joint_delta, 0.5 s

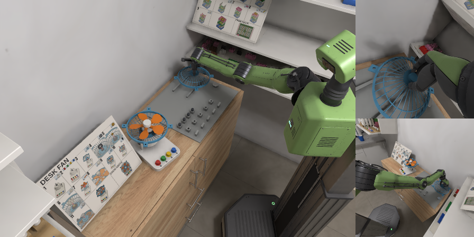R joints 41 46 38 -69 63, 480 -698 915, 0 -2 -100, -3 -100 1, 28, tips 15 25 125, 23 68 125, 6 67 125, -10 42 56. Torso joints 756. Base. Camera 525 708 2041, 3 -67 -74, -100 -5 1

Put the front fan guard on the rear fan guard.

R511510550436495485t501516496i499495499m500493498r500500500 B500500500
